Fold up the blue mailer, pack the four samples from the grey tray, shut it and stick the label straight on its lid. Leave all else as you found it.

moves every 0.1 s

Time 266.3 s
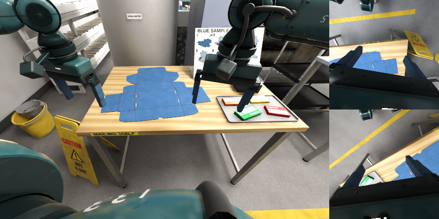C544 R536561318501600500405501530110e597513275 L439563328500600501405499531110e380510281 E517543

hold
E490502
E466506
E438511
E422514
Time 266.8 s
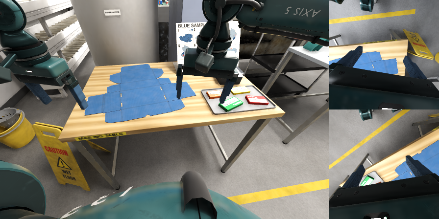C545 R521561323501600500401501514110e588512291 L424562317500600501401499515110e373509261 E508545

E428513
E453509
hold
hold
hold
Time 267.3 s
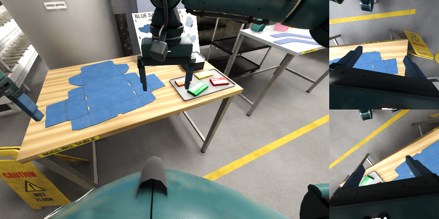C548 R501560326501600500400501494110e573511309 L407561300499600501400499494110e369508235 E496547

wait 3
R500499500 L500499500
R500495500e500495500 L500495500e500495500
R500488500e500488500 L500488500e500488500
R500481500e500481500 L500481500e500481500
R500475500e500477500 L500475500e501477500
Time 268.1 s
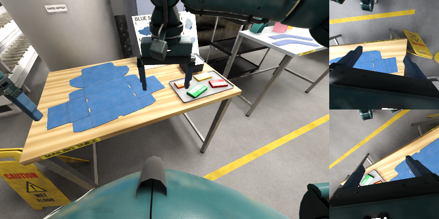C548 R501559326501600500400501493110e573511309 L407561300499600501400500494110e369508235 E496547

R500473500e499476499 L500473500e501476500
R500477500e500479500 L500477500e501478500
R500480500e500480500 L500480500e500480500
R500481500e500480500 L500480500e500480500
R500481500e500480500 L500481500e500480500
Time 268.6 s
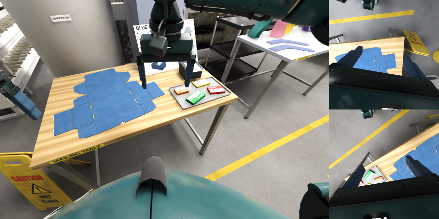C548 R501558326501600500400501493110e573509309 L407559300499600501400500494110e370506235 E496547

R500481500e500481500 L500481500e500480500
R500484500e500482501 L500484500e499482500
R500490500e501486501 L500490500e499486501
hold
R500500500 L500500500
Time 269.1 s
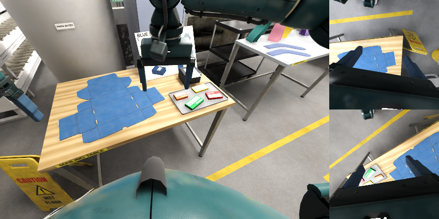C548 R501560326501600500400501493110e573511309 L407562300499600501400499494110e369508235 E496547

hold
hold
hold
B502499503
B510496513
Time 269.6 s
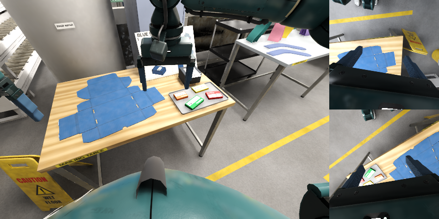C548 R501560326501600500400501493110e573511309 L407561300499600501400500494110e369508235 E496547

B521491528
B533487543
B543483555
B549481564
B552480569
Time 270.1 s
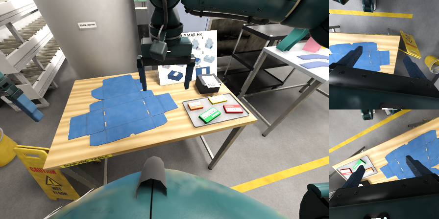C548 R501560326501600500400501493110e572511314 L407561300499600501400500494110e370508235 E496547

B553481569
B551482566
B546483560
B538485550
B528489537
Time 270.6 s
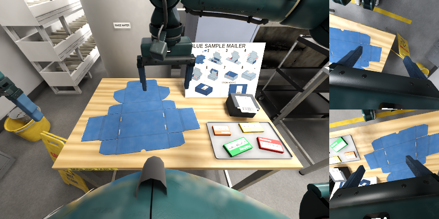C548 R501560326501600500400501493110e573511308 L407561300500600501400500494110e369508235 E496547

B517493523
hold
hold
B500500500
hold
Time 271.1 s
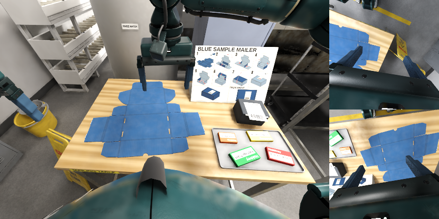C548 R501560326501600500400501493110e573511309 L407561300499600501400500494110e369508236 E496547

R498502499498501501500
R496503495496503503500
R493504491493505504500
R491506488490507506500
R488507486487510507500e503509502
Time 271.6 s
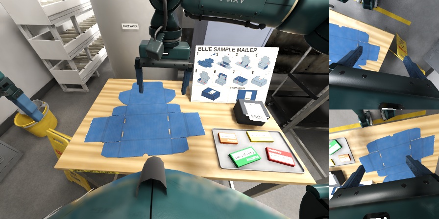C548 R498562323494599490400494501110e573514310 L407561300499600501400500494110e369508235 E496547

R486506483485512508500e504510502
R483504480482514509500e504514503
R481502479478516510500e504518504
R479499479475518510500e504520504
R477494479472521509500e506521503
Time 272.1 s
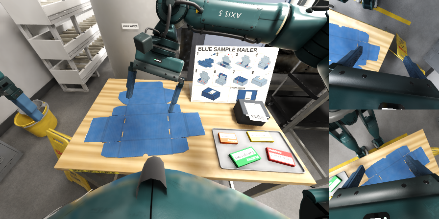C548 R488563312470587460407484534110e575522311 L407561300499600501400499494110e369508235 E496547

R476489481468523509500e507522502
R476485485464524508500
R476480491460525506500
R477476500456525504500
R479474510453526502500e508527498
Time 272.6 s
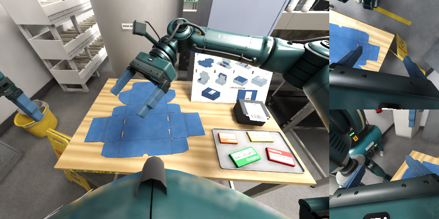C548 R474554306436541436435515574110e579537312 L407561300500600501400500494110e369508235 E496547

R483474520449526501500e510527496
R487477531445524500500e508532495
R492482543440523500500e509533493
R497491554437522499500e510532491
R503502563435520499500e509532490
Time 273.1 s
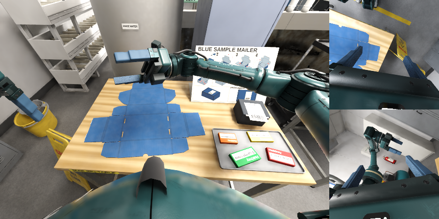C548 R468543325409481462466586539110e584553309 L407561300499600501400500494110e369508235 E496547

R508516569432519500500e508530489
R510532571429518499500
R510546566431517497500
R505551553439516495500
R499547536451514491500
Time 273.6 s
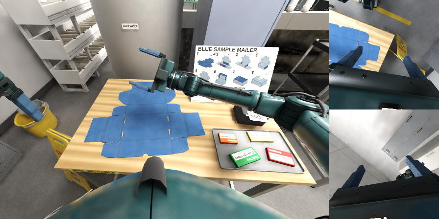C548 R473562360406479528466569437110e587565304 L407561300499600501400499494110e369508235 E496547

R494540522463512487500
R492532512473511484500
R493525506480510482500
R497520503484509480500
R501516500488509479500e490475511
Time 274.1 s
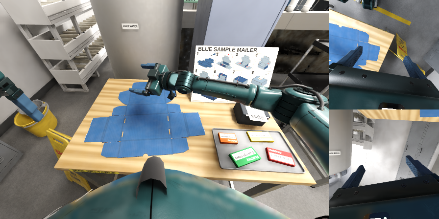C548 R470578367414521547465542416110e583558308 L407561300499600501400499494110e369508235 E496547

R507514500490511479500e491477509
R514512501490512480500e493478507
R521512501490514482500e494478506
R528514501488516483500
R536516501486519485500
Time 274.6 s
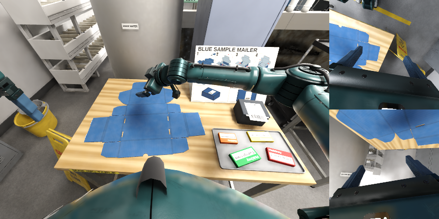C548 R479586367445562555458536417110e580547311 L407561300499600501400499494110e369508235 E496547

R544519499483522488500
R552523496480526491500e508492498
R559526491476530494500e513493496
R561529485473533497500
R558530481473533499500
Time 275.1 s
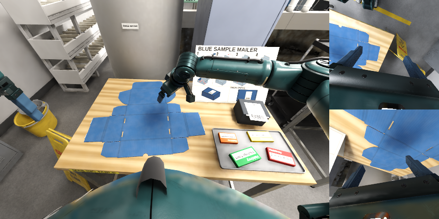C548 R508599363482589542423514437110e586544309 L407561300500600501400500494110e369508235 E496547

R551527478476530500500
R543522478478527500500
R535517479481523500500e514503492
R528514481484519500500
R521510484488516500500
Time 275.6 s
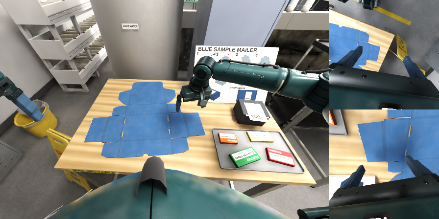C548 R529609352494599512403497476110e595547304 L407561300499600501400499494110e369508235 E496547

R516507488491512500500
R511505491493508500500
R506503495496505500500
R502501498
hold
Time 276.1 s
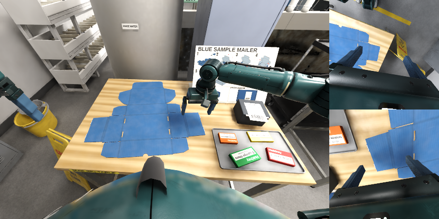C548 R535612347495600500400495494110e598549302 L407561300499600501400500494110e369508235 E496547

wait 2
L499500500
L497501501500499499500
L494503501501497498500
L491504502501496498500e497507494
L489505503502495497500e498507494
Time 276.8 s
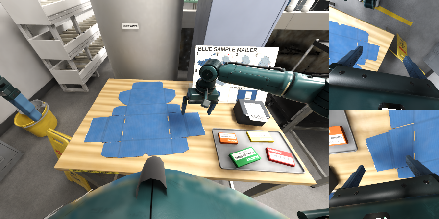C548 R535612347495600500400495494110e598549302 L405562300502600502400502490110e368511234 E496547

L487507503502493496500e496513493
L486511504502493495500e494518492
L485514505502493495500e494520492
L485516505502492494500e494524492
L486519506501492494500
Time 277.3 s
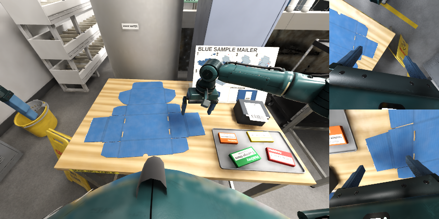C548 R535612347495600500400495494110e598549302 L397569303512599506404513477110e365521229 E496547

L489523508501493493500e495527498
L492527509501494493500e496530502
L496529511500495493500e496531506
L501530513499497494500
L506531516499498495500e499531515
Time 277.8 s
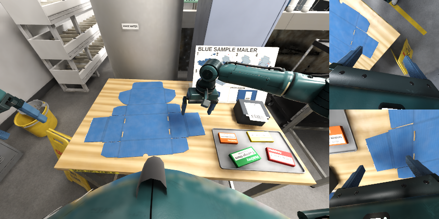C548 R535612347495600500400495494110e598549302 L394583309524597508409525467110e363537232 E496547

L510532517499499495500e501527518
L514531519499501496500e503523523
L518529520499503498500e504520525
L520527521499505500500e506517529
L521525521499506501500e508515531
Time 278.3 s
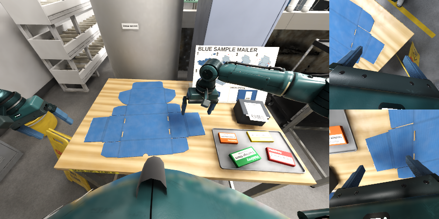C548 R535612347495600500400495494110e598549302 L402600319530595504409530470110e365550245 E496547

L521522521499506503500e509510531
L520519520499507504500e509505530
L518515519500507505500e510502530
L515512518501507507500e510498528
L513509516501506507500e510495526
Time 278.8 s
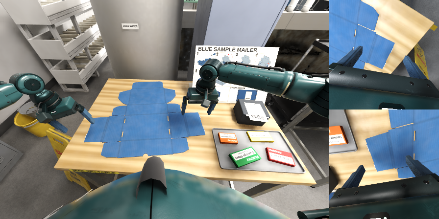C548 R535612347495600500400495494110e598549302 L412610330522598500404521482110e371553261 E496547

L510507515501506507500e510494524
L507505514501506507500e509493520
L505503512501505507500e508493517
L503502510501504506500e507493514
L502501508501503505500e505493510
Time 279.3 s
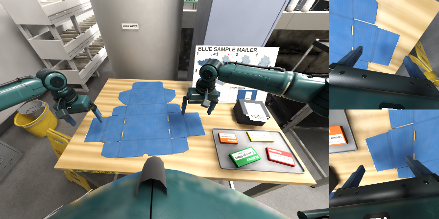C548 R535612347495600500400495494110e598549302 L416612337509600500401509492110e376549272 E496547

L501500506501502503500
L500500503500501502500
hold
L500500501
hold
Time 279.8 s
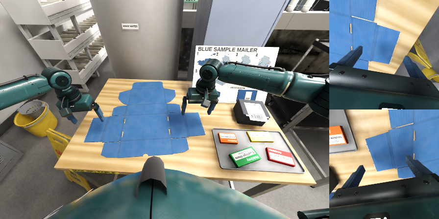C548 R535612347495600500400495493110e598549302 L416612339505600500400505494110e377548274 E496547

hold
R501506501499500500496 L500506501500500500496
R501514501499500500487 L500513502501500500487
R501525502500500500500 L500523505
R502533503500500500480 L500531507500500500490
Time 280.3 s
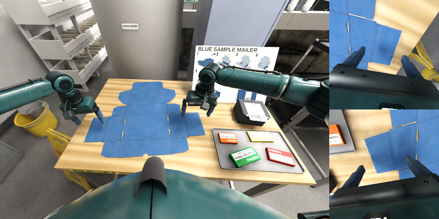C548 R535616348495600499400495494110e597551302 L416616340505600501400505494097e378551275 E496547

R502535504500501500500 L500533507
R501532503 L500530505500501500500
R501524501e496508500 L500522502
R500516500 L500514500
R500509501 L500509500
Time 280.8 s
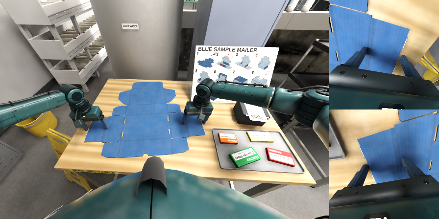C548 R536633349495600499400495494090e594558303 L416632343505600500400505495090e382557278 E496547

R500507500 L500507500
L500507500
L500507500
hold
hold
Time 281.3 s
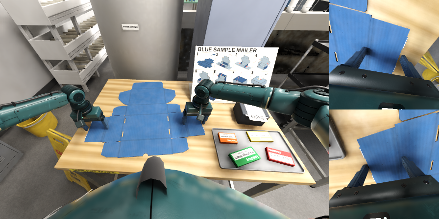C548 R536633350496600500400496494090e593558304 L416632344503600501400503494090e382557279 E496547

R500503500500500502497 L500503500500500498497
R500500500 L500500500
R499499500500500502497 L500499500
hold
R499500500500500501497
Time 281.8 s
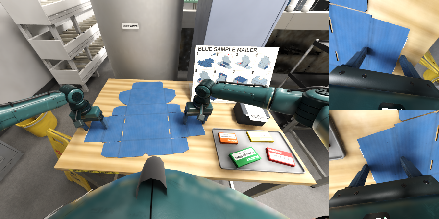C548 R536633349495600500400495495081e594558303 L416631343505600501400505494087e382557278 E496547

L500500500499500500497
R500500500500500500497 Le501496503
L500500500500500500497
R500500500500500500497
L501500500500500500497
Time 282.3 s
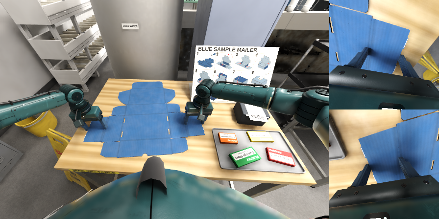C548 R537633349496600500400496495076e594558302 L416631343505600500400505494079e382555278 E496547

R499500500500500501497
L502500501500500499497
R498500499500500501497
L503500500500500499497
R496500500500499501497
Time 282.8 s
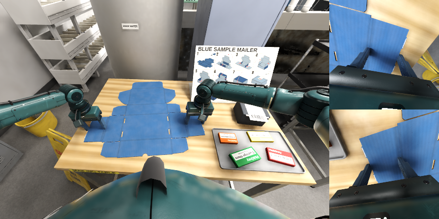C548 R537633349496600500400496495069e595558302 L415632343504600500400504494075e382555278 E496547

R496499500
R496496499500500501500 L504496501
R496492499 L504492501
R495487500500500505500 L505486501501501495500
R494483500499500509500 L506482501501501491500
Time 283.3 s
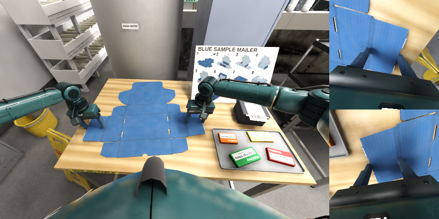C548 R537629349492600500400492495069e596557302 L416627343508600500400508494075e381554277 E496547

R492481500499500511500 L508481501501500488500
R490481499499499513500 L509481501501500487500
R489482499499499514500 L511481501501500486500
R488482499499500515500 L512481501501500485500
R486483499499500515500 L514482501501500484500
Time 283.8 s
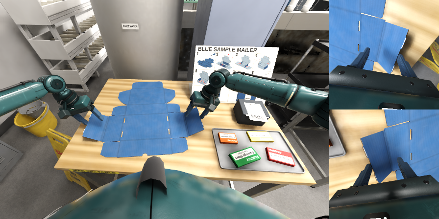C548 R534619349470595498405470495069e602555298 L419617343531595502405531494074e377553273 E496547

R485484499499500515500e508501493 L515484501501500484500
R482487499499500515500e505500496 L518488501501501485500
R481490499499500514497e503504496 L520492501501501487497
R482495499499499512500 L520496501500500489496
R485500499499499509496 L516500501500500492500
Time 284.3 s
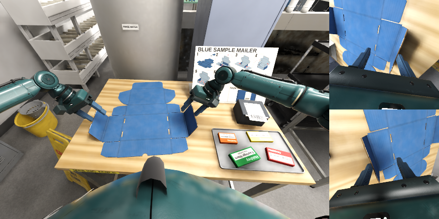C548 R527612349450587497413450495064e604556296 L427610344550587504414550495070e376554272 E496547

R490503499499500506500 L511504501500501495497
L505506500
R502510500500500501500 L498510500
R509514501500500500500 L491514499499500500500
R515518501500500499500 L484519499
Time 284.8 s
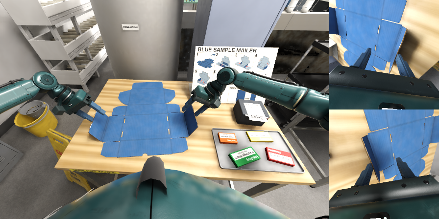C548 R529613349449586498414449495064e605557295 L424611344551586503414551495067e376554271 E496547

R520522501499500499500 L479523498499500501500
R524522502499500499497 L476524498500501501497
R525516503500500497500 L475518499500501502500
R516499510501500492497 L483501508499500507497
R502484519501500488500 L493486518499500512500e508487518
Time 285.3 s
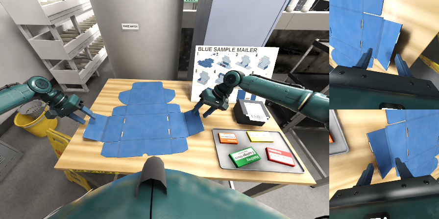C548 R540618352457590498410457495058e608558292 L413616346543590502410543495061e376555270 E496547

R487486528501500487497 L507488528499500513497
R477497533500500488500e458490533 L517496536499500513500
R472504534500500488497 L523503539499500512497
R471506534501500488500 L524507538500500512500
R470512527501500489500 L526513531500500512497
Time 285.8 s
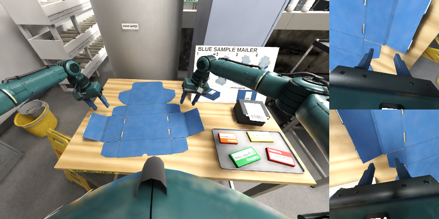C548 R528617368477597498403477495052e584553309 L422615363523597501403523495055e392552290 E496547

R470517519501500490500 L528517523500500511500
R476519509501500491500 L523518513500500509500
R483516501501500494500 L517515505500500506500
R491509499501500497500 L509509500
hold
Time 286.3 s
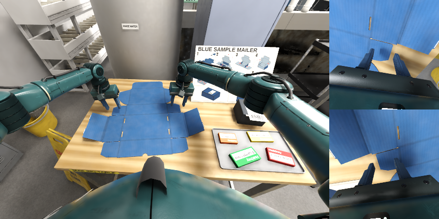C548 R517624373491600499401490494052e565555313 L433623369510600500401510495052e406555298 E496547

hold
R500500500 L500500500
R500501500
R499504500 L501503500
R499508500 L500508500
R499514501 L500514501
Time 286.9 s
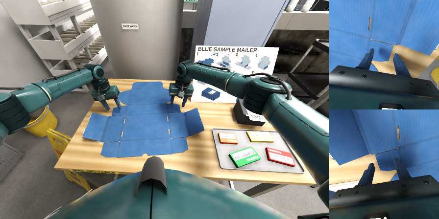C548 R517626373490600499401490494052e564556313 L433624369510600500401510495052e406556298 E496547

R499518501 L500518501
R498516500 L500516501
R498510500500500500497 L499511500500500500497
R500506501500500500496 L500506500
R500504500 L501503500500500501497
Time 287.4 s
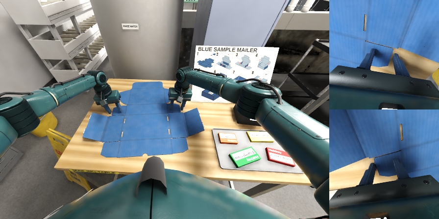C548 R516633374490600499401490494048e560560313 L433631370510600500401510494049e409559299 E496547

R500502500501500500497
L501502500500500500497
R499502500500500500497
L501502500500500499497
R499502500499500501497
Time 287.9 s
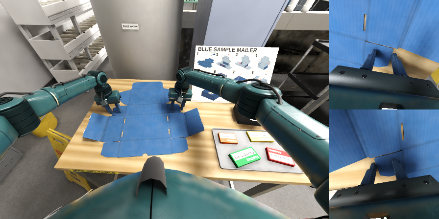C548 R517633374491600500401491494043e561560313 L433631370509600501401509494041e409559299 E496547

L501502500500500499497
R498502500500500500497
L502502500500500499497
R497502500500500501497
L503502500500501499497
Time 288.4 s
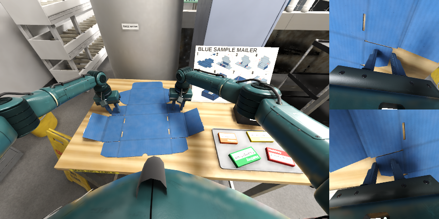C548 R517633374492600499400492495035e560560313 L432631370509600501401509494036e408559299 E496547

R496502500500500501497
L504502500500500499497
hold
R495501500500499502500
hold
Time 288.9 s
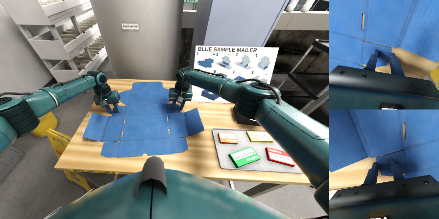C548 R517633374492600499400492495033e560560313 L431631370508600501401508494031e408559299 E496547

hold
hold
R496498500 L504498500
R496494500 L504494500500501498500
R495487500500500505497 L505488501500501495497
R494483499500500507500 L506483501500500493500e494492499
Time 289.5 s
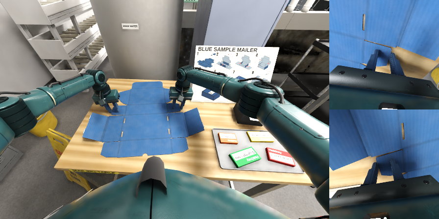C548 R518631374490599499401490495031e563559313 L431629369510599501401510494029e407558298 E496547

R491482499500500510500 L509482501500500491500e493492498
R490483499499500512500e514494500 L510483501501500489500
R488483499499499513500e513496499 L512484501501501487500
R486483499499499513500 L514484501501501486500
R485485498499500514500 L516485501501500485500
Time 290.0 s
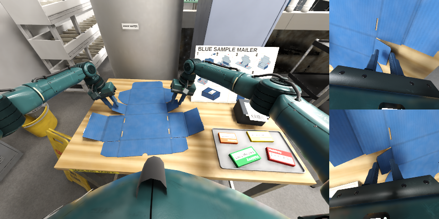C548 R514621374471596498404471495031e570556312 L435619370529596502404529495029e402556297 E496547

R485488498499500515497 L517487501500500485497
R486492499499500512496 L515491501500500488496
R490496499499500508507 L510496500500500492509
R501500500 L498502499
R513505500 L487505499500501499500
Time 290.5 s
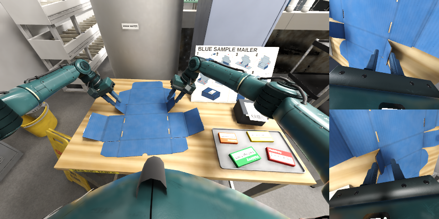C548 R510616373455590498411455495035e573558311 L439615370545589503411545495035e401557295 E496547

R520508501 L481508499
R521511501 L479511498
R515518501500500501500 L485518498500499499500
R508523500500500502500 L492522499500499498500
R498520500 L502521500500500498500
